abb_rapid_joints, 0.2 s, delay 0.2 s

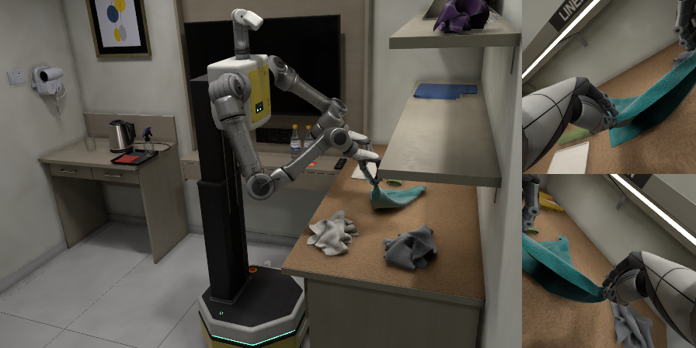R joints 19 17 -27 116 14 -77 17, 616 -111 192, 15 7 -99, 90 41 17, 1, tips 19 51 133, 25 69 135, 6 68 136, -11 63 132. L joints 42 36 -75 125 2 -103 98, 543 99 185, 16 4 -99, -96 -24 -16, 0, tips 18 -46 134, 28 -59 135, 7 -65 136, -11 -56 132. Torso joints 864. Base. Camera 884 -1787 887, -37 85 -36, 92 38 -7
T_ROB_R: MoveAbsJ [19.4,17.1,-27.5,115.9,13.6,-77.2,17.3], vmax, fine, tool0;
T_ROB_R: g_MoveTo 1.3;
T_ROB_R: Set_thumb [18.6,50.6,133.1];
T_ROB_R: Set_index [25.1,68.6,134.7];
T_ROB_R: Set_middle [5.9,67.6,135.8];
T_ROB_R: Set_ring [-11.2,62.9,131.6];
T_ROB_L: MoveAbsJ [41.5,36.5,-74.8,124.6,2.2,-102.9,98.3], vmax, fine, tool0;
T_ROB_L: g_MoveTo 0.0;
T_ROB_L: Set_thumb [17.8,-46.0,134.1];
T_ROB_L: Set_index [28.0,-58.8,135.1];
T_ROB_L: Set_middle [7.3,-64.5,135.6];
T_ROB_L: Set_ring [-11.1,-56.0,131.8];
Set_torso [864.1];
Set_base [0.0,0.0,0.0];

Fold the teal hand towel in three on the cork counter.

T_ROB_R: MoveAbsJ [19.7,13.5,-29.0,121.2,5.0,-83.4,23.1], vmax, fine, tool0;
T_ROB_R: g_MoveTo 0.0;
T_ROB_R: Set_thumb [21.6,77.6,118.2];
T_ROB_R: Set_index [22.8,53.5,129.4];
T_ROB_R: Set_middle [6.5,56.4,131.2];
T_ROB_R: Set_ring [-11.2,62.8,131.6];
T_ROB_L: MoveAbsJ [43.5,44.8,-73.1,130.7,4.1,-95.5,92.7], vmax, fine, tool0;
T_ROB_L: Set_thumb [21.4,-77.2,117.7];
T_ROB_L: Set_index [22.0,-42.8,128.1];
T_ROB_L: Set_middle [6.3,-53.4,130.6];
